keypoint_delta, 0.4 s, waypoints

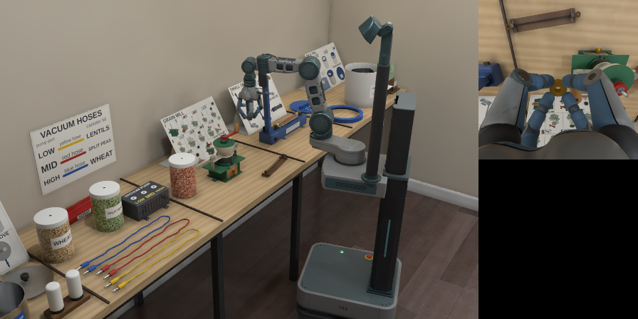R 39 1000 2483, -1 100 0, -99 -1 -14, 25, tips 0 -22 157, 22 0 157, 0 22 157, -22 0 157. Base. Camera 1280, -1 45 89, 100 1 0

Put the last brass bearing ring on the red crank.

R383493409486500497516501501t500507497i489500495m500490496r510500496
